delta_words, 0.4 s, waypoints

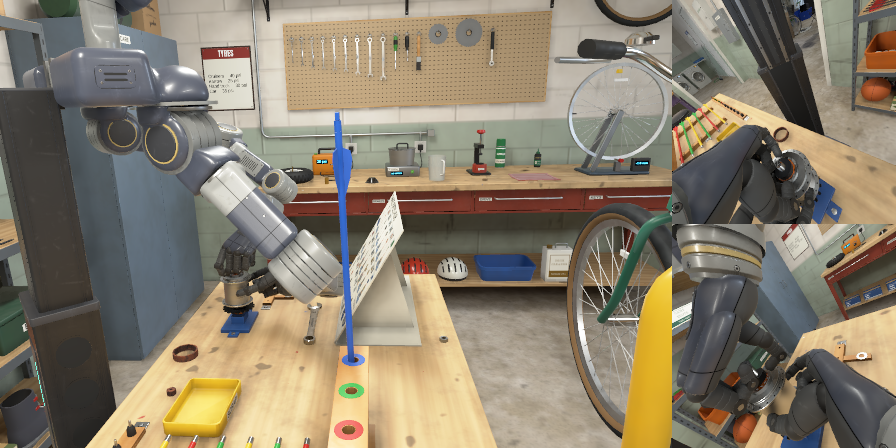R -241 436 1070, -95 29 -10, -10 0 99, 33, tips 15 14 125, 15 79 125, 6 45 63, -10 43 56, -22 42 51. L -255 402 1068, -17 98 12, 58 0 82, 22, tips 16 -21 107, 17 -73 107, 6 -43 74, -10 -40 66, -22 -39 60. Base. Camera 1393, -1 26 97, 100 3 0

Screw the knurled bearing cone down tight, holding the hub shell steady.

R left 1 close 15t502529494i504471493m500500500r500500500l500500500 L left 1 away 1 ccw 24 close 7t501495499i501505500m500500499r500500500l501500500 B500500500
